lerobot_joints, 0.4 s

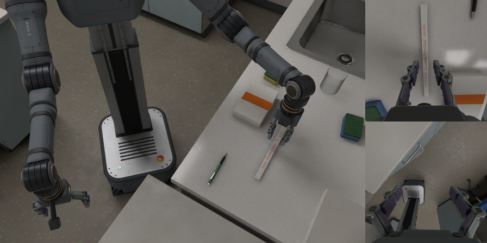R joints 49 0 51 0 -100 0, 641 -216 105, 0 0 -100, 0 -100 0, 106. L joints 27 40 63 44 -90 -62, 538 489 66, 13 -13 -98, -71 -71 0, 36. Torso joints 867. Camera 1051 37 1079, -54 12 -83, 23 97 0
{"right_j1.pos": 49.3, "right_j2.pos": 0.0, "right_j3.pos": 50.8, "right_j4.pos": -0.1, "right_j5.pos": -100.0, "right_j6.pos": 0.0, "right_grip.pos": 100, "left_j1.pos": 27.0, "left_j2.pos": 39.6, "left_j3.pos": 62.8, "left_j4.pos": 43.9, "left_j5.pos": -90.1, "left_j6.pos": -61.7, "left_grip.pos": 34, "t1.pos": 867.2}

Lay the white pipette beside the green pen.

{"right_j1.pos": 49.3, "right_j2.pos": 0.0, "right_j3.pos": 50.8, "right_j4.pos": -0.1, "right_j5.pos": -100.0, "right_j6.pos": 0.0, "right_grip.pos": 100, "left_j1.pos": 27.4, "left_j2.pos": 37.3, "left_j3.pos": 57.5, "left_j4.pos": 41.9, "left_j5.pos": -85.9, "left_j6.pos": -64.5, "left_grip.pos": 34, "t1.pos": 867.2}
